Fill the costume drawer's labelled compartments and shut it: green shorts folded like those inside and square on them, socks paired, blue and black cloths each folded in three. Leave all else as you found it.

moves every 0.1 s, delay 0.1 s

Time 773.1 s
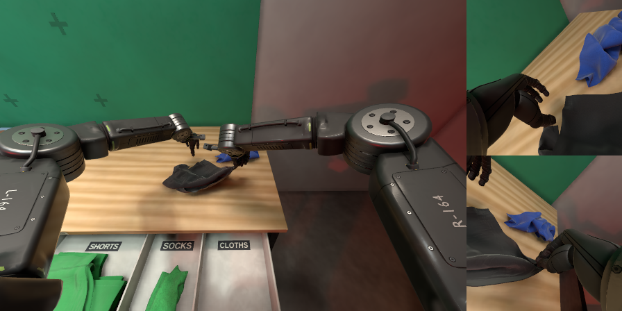C540 R503603361500600500529500596000t511536604i518539605m502542607r490538603l476540592e561537304 L457610389500600500501500400036t510485605i521436605m501437605r489438602l477436592e414547305 E505540

L510514500t502500500i499501500m501500500e511504505
L509515499i499501500
L508516499t501499500i499501500
L509517499
L509518499
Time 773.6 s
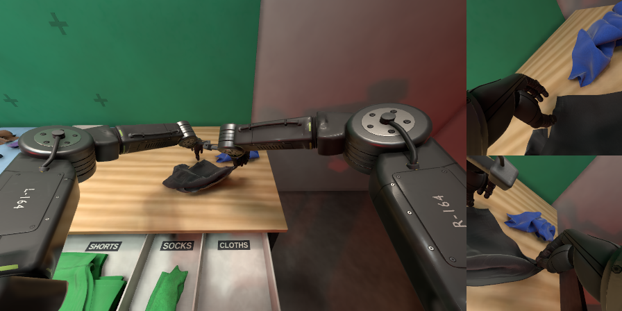C540 R503603361500600500529500596000t511536604i518539605m502542607r490538603l476540592e561537304 L461617389500600500501500400036t512485605i519437605m503437605r490437602l477435592e417549307 E505540

L508518498t501499499i499501500
L506516499
L503515498t501500500
L502514499
R501499499 L501514498
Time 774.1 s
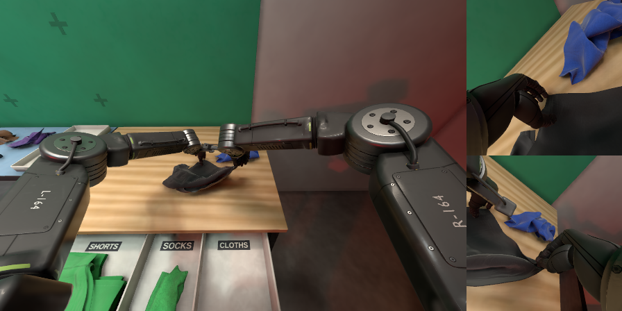C540 R503603361500600500529500596000t511536604i518539605m502542607r490538603l476540592e561537304 L463625389500600500501500400034t512484604i518438605m503437605r490437602l477435592e420554309 E505540

L501514499
L501513499
L501508499
L501503499
Lt500499500m501500501
